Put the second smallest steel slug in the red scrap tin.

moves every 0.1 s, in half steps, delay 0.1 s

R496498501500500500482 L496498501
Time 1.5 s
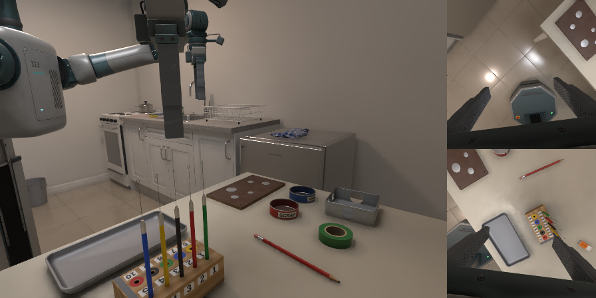C513 R480513350500600500517500401128e406422314 L479504488500600500517500401128e428447556

R487498500500504500500 L496498501
R472498496500508500471
R442500486501516502500
R405502474501524502482
R379510462501530502500
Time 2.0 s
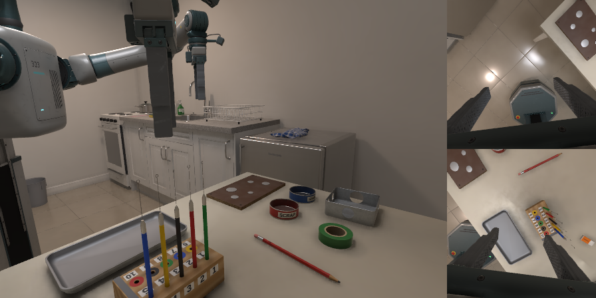C513 R475513349500600500512500401077e403422312 L479504488500600500517500401128e428447556

R367518459502534501500
R369528459503534503482e396546435
R374540460501534504500e398532450
R392542467501528504500e417530464
R429530479499518504500e449542469
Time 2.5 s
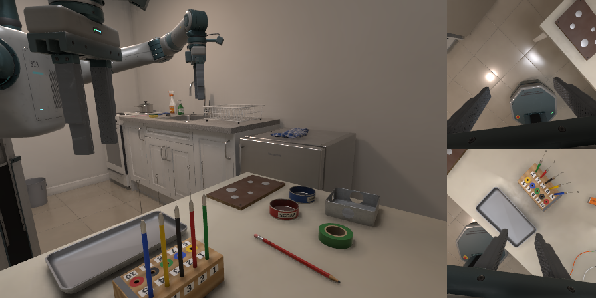C513 R450518341499600502489502401055e381430298 L478504488500600500517500401128e428447556

Re480562468
R486504496e502576470
Re509582472
Re511588474
Re512588478
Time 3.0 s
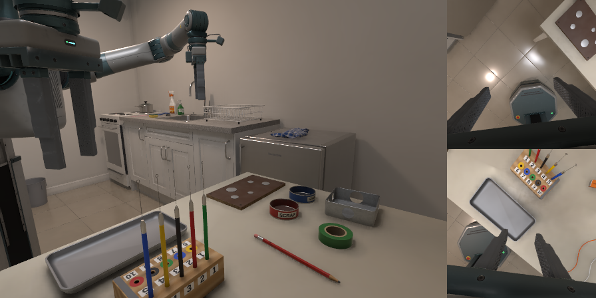C513 R444521339498600503483502401055e374441292 L479504488500600500517500401128e428447556

Re515588481
Re516584485 L497498503
Re518578489
Re516570491
Re515562494
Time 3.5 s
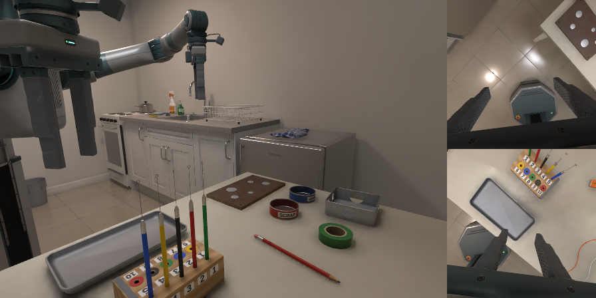C513 R444521339498600503483502401055e375457288 L478504488500600500517500401128e428447556

Re515556496
Re514546498
Re512536499
Re512532499
hold
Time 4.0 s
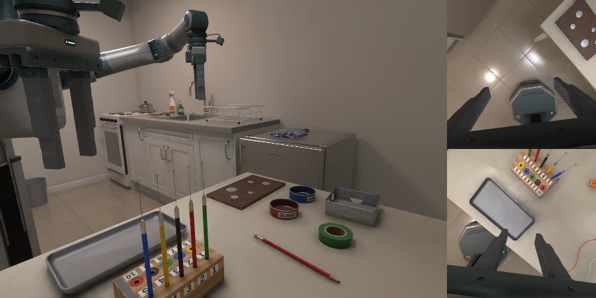C513 R444521339498600502483502401055e377466288 L478504488500600500517500401128e428447556

Re512526499
hold
hold
Re511516501
hold
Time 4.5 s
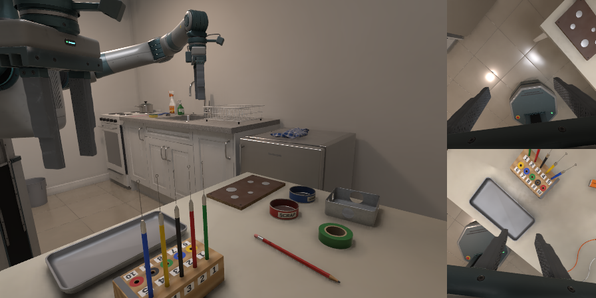C513 R444521339498600502483502401055e378469287 L478504488500600500517500401128e428447556

hold
Re506510500
hold
Re506508500
Re506514500 Le504502499
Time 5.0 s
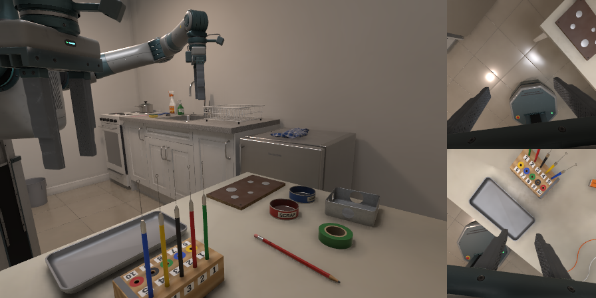C513 R444521339498600502483502401055e378470287 L478504488500600500517500401128e428448556

R496500501500500500481
R476526497500508500500e477502492
R450562492500520500500e442490488
R449592502502528501500
R467606522502534501500
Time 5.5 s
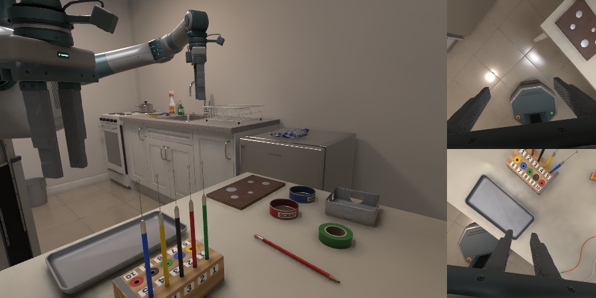C513 R440527338497600502477502403036e375471287 L479504488500600500517500401128e428448556

R507594554503534503500
R545572585503534503500
R574548603502534501500
R585532613502534501500
R586522617502534501500
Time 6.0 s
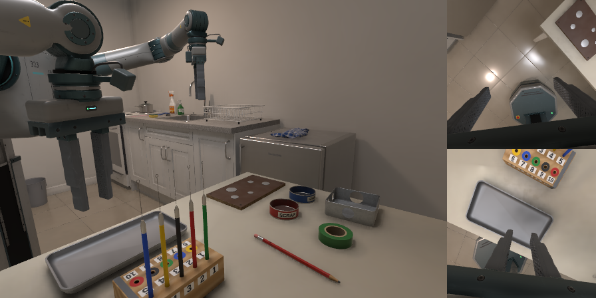C513 R445544351496600505455503411036e383476288 L479504488500600500517500401128e428448556

R586518617502536501500e640554566
R588514616502536501500
R590514616501534502500
R592512615501534502500
R592512617502534499500
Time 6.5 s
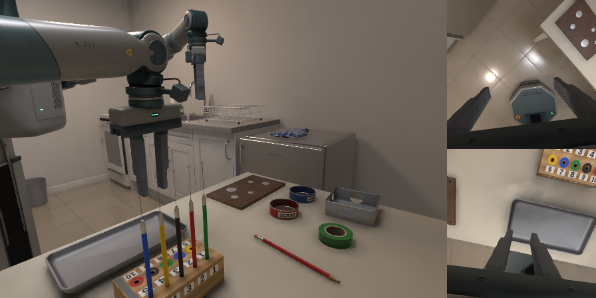C513 R464548373495600507434502425036e411487301 L478504488500600500517500401128e428447556

R592512615502534499500
R590512616502534499500e600528602
R590512616502534501500e596522608
R592512615502534501500
R592514615502536499500
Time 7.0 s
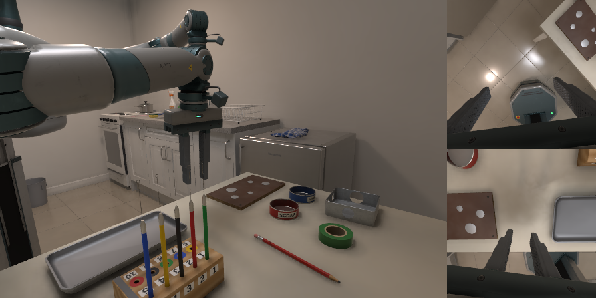C513 R484551396496599509418502443036e434494321 L478504488500600500517500401128e428447556

R591514613502534499500
R591518613502534499500
R591520613502534499500
R593524612502536499500
R591528611502536499500
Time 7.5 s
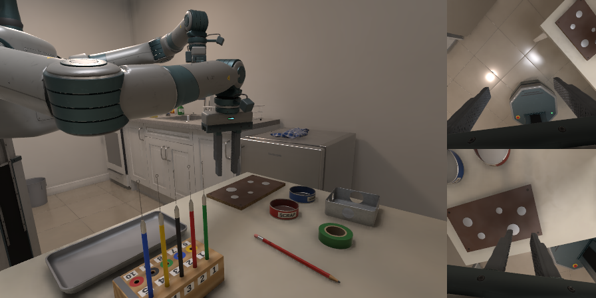C513 R503555419496599511407500464036e449498344 L478504488500600500517500401128e428447556

R583536601502536499500
R574542589502534499500
R554540565502530499500
R535536542501524498500
R518524520501516498500
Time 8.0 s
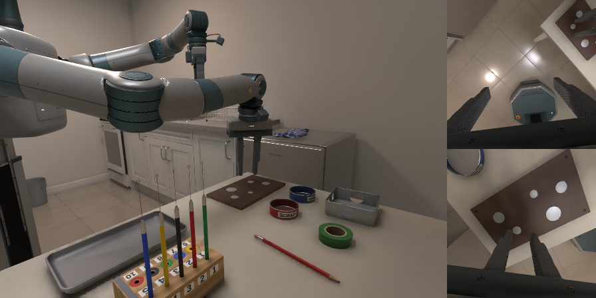C513 R519562437497599513401499487036e458501369 L479504488500600500517500401128e428447556

hold
hold
hold
hold
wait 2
R496496501
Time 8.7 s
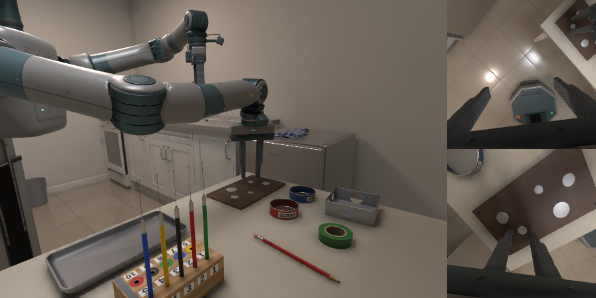C513 R520565439499599514400500492036e458502372 L478504488500600500517500401128e428447556

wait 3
R498496499500500500464
R496500499
R496506501
R496510501
R496512501
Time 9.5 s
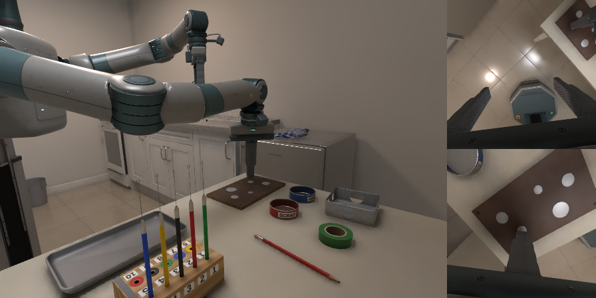C513 R520565439499599514400500492000e458502372 L478504488500600500517500401128e428447556

R496512501
R496514501
R496514501
R498512501
R498510499
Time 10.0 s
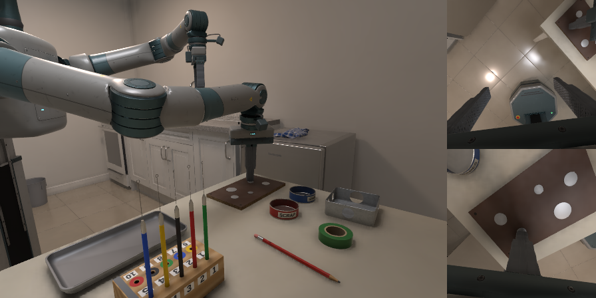C513 R520568439499599514400500492000e458504372 L478504488500600500517500401128e428447556

R498498501
hold
hold
hold
hold
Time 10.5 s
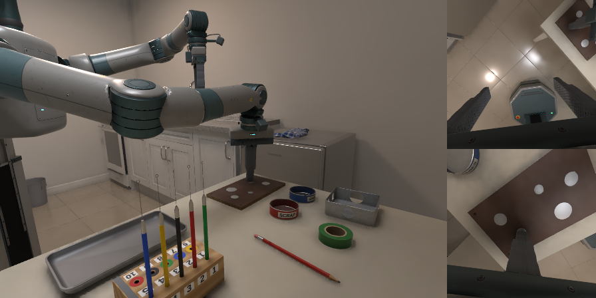C513 R520568439499599514400500492000e458504372 L479504488500600500517500401128e428447556

hold
R498502499
R496504501
R498506507
R500506515
R501506525
R503506532
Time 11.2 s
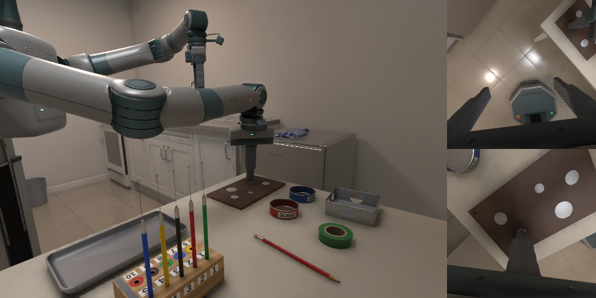C513 R520568440499599514400500493000e458504373 L478503488500600500517500401128e428447556

R503506539
R503506539
R505506538
R505506538
R505506538
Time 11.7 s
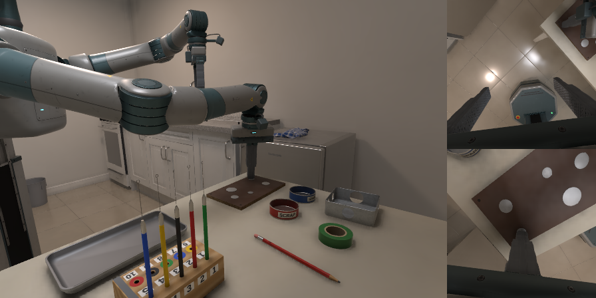C513 R522568446499599513400500492000e459504380 L478504488500600500517500401128e428447556

R503506541
R503506541
R503506539
R503506532
R501506525
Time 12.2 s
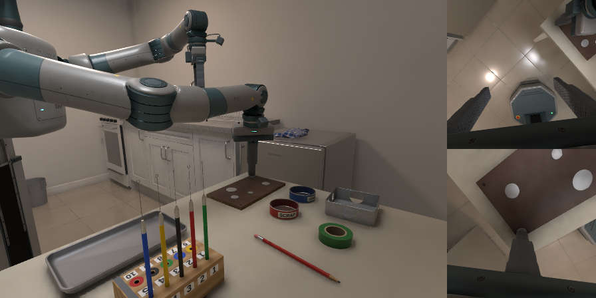C513 R523568453499599513400500492000e460503388 L478504488500600500517500401128e428447556

R500506515
R500504506
R499496504
R497488503
R497484505
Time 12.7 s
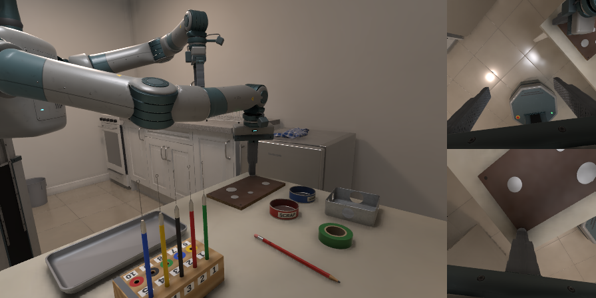C513 R524568456499599513400500492000e460502391 L478504488500600500517500401128e428447556

R497482505502500499533
hold
hold
hold
hold
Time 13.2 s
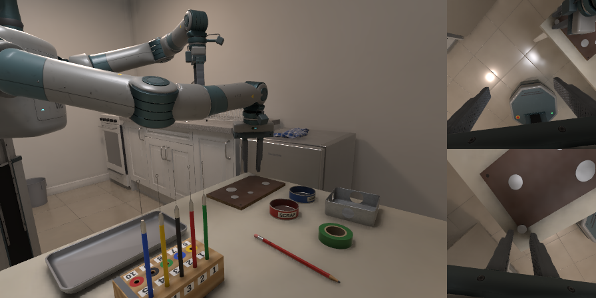C513 R524566456499599514400500492033e460502391 L478504488500600500517500401128e428447556

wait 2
R496506501
R496512501
R496518501
R498516501
R498510501
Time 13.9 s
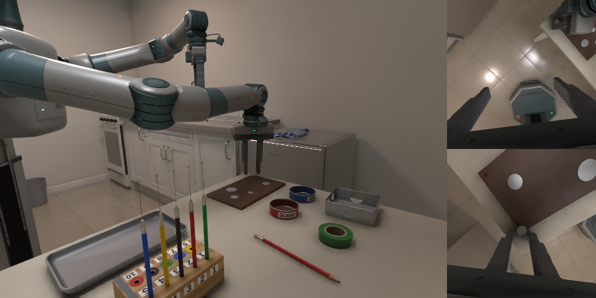C513 R524568457499599514400500492033e460503391 L478504488500600500517500401128e428447556

hold
hold
R498498499500500500481
hold
hold
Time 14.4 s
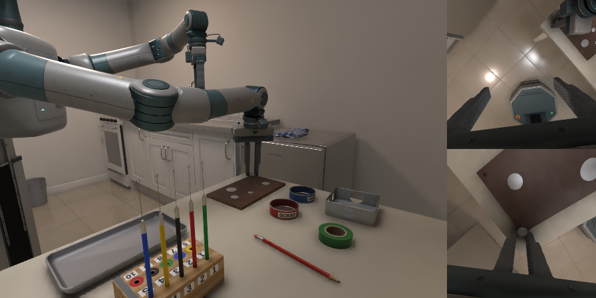C513 R524570457499599514400500492020e460503391 L478504488500600500517500401128e428447556

hold
R496498501499500498494
hold
hold
R498496499
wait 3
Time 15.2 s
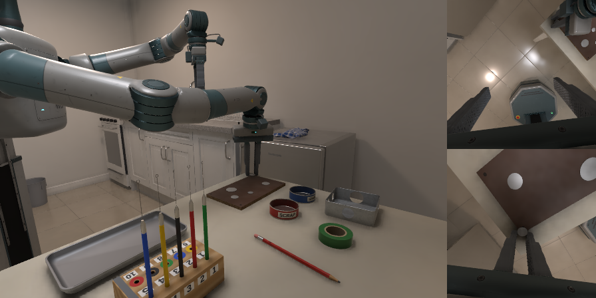C513 R524569457499599514400500492019e460503391 L478504488500600500517500401128e428447556

R497488497
R500476492
R503458474e506476486
R507444452e508468469
R511442422e505470446
R514448398501500502500e501472433
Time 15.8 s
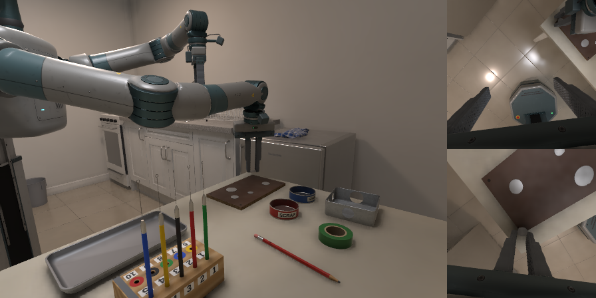C513 R524564454500599514400501492019e460500388 L478504488500600500517500401128e428447556

R519458380
R521468371
R520480369
R520486369
R520492369
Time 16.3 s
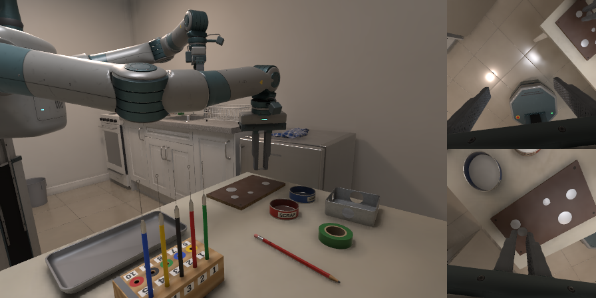C513 R528556430499599514400500492019e459496372 L478504488500600500517500401128e428447556

R522498369
R520504369e487492448
R521510371e487492454
R519516380e489494464
R515520396
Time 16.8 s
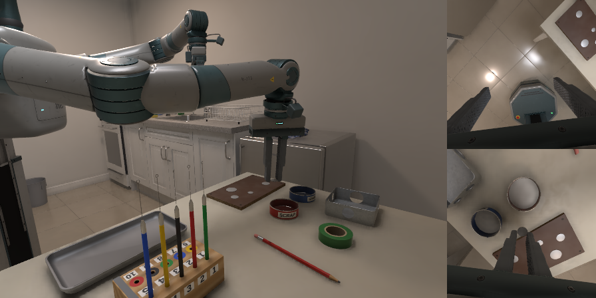C513 R533557404499599514400500492019e456495358 L478504488500600500517500401128e428447556

R511522424
R505522453
R502514477
hold
R498500499
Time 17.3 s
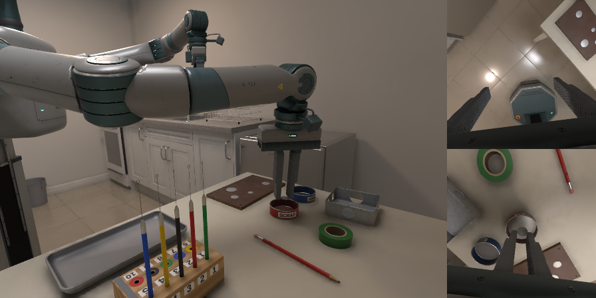C513 R535561389499599514400500492019e454496353 L478504488500600500517500401128e428447556

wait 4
R497496503
hold
hold
R496508501
R498520499
R498534499
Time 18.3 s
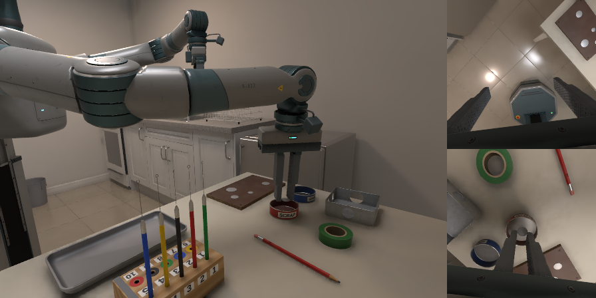C513 R535562388499599514400500492019e454496353 L478504488500600500517500401128e428447556

R498538499
R496532501
R496524501
hold
hold
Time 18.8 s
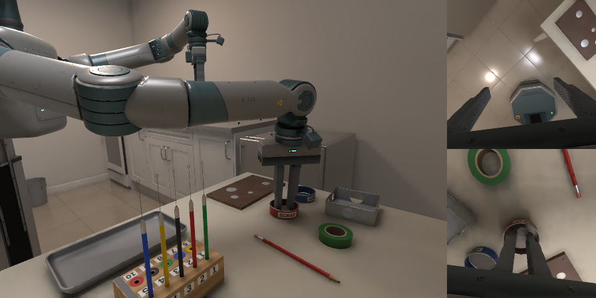C513 R535569388499599514400500492019e454499354 L479504488500600500517500401128e428447556

hold
R496498501
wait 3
R496496501500500500510
R496496501500500500506
hold
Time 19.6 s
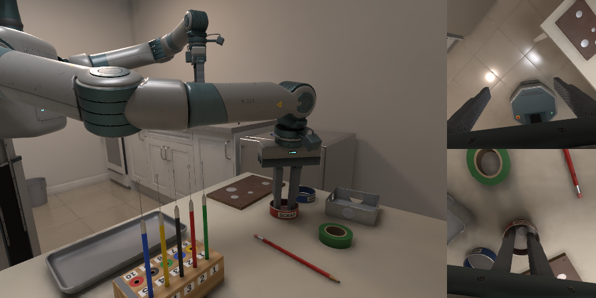C513 R535570388499599514400500492028e454500355 L478504488500600500517500401128e428447556

hold
R498496501
R498486501
R496470501
R497444503
R496420501
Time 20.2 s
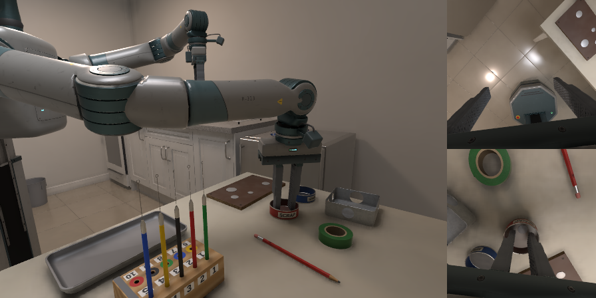C513 R535567388499599514400500492025e454499354 L479504488500600500517500401128e428447556

R499404496
R499400488500500500540e508450500
R502410477500500500540e508448500
R503426466500500500540
R503446466500500500540
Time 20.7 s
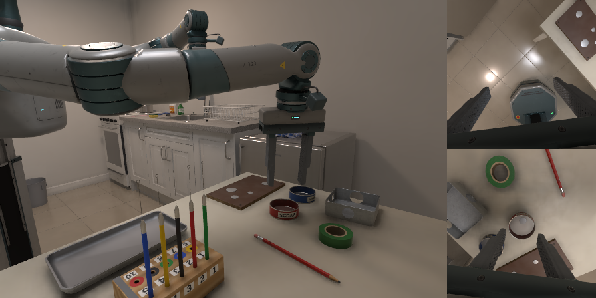C513 R536550385499599514400500492073e454491352 L478504488500600500517500401128e428447556

R502462470500500500540
R501478481500500500526
hold
hold
hold
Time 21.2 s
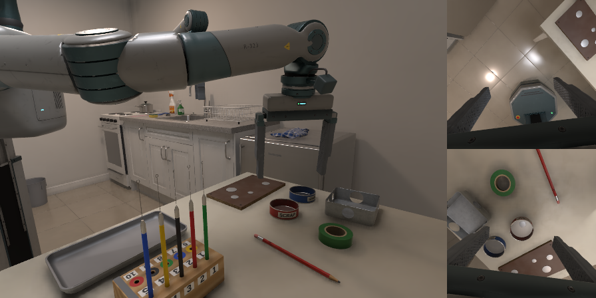C513 R537544380499599514400500492128e454486351 L478504488500600500517500401128e428447556

hold
hold
hold
hold
hold
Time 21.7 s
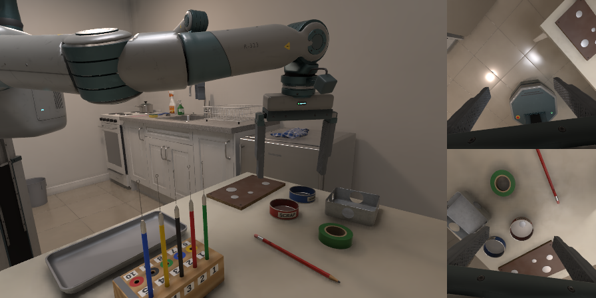C513 R537544380499599514400500492128e454486351 L478504488500600500517500401128e428447556

hold
hold
hold
hold
hold
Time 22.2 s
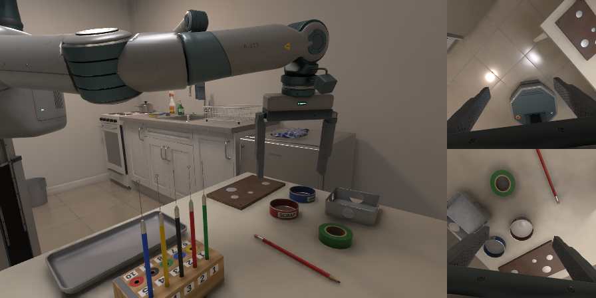C513 R537544380499599514400500492128e454486351 L478504488500600500517500401128e428447556

done
